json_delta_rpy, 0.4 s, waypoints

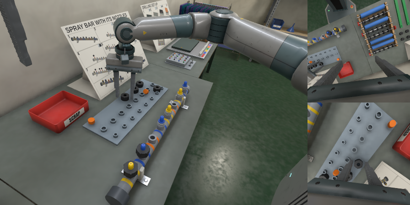R 681 -174 33, 0 0 -100, 79 61 0, 48. L 594 221 319, 0 0 -100, 0 100 0, 128. Base. Camera 243 244 470, 45 -65 -61, -77 -63 10

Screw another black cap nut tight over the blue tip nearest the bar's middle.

{"right": {"position": {"x": -0.3, "y": -0.1, "z": -1.3}, "grip": 0.06}}
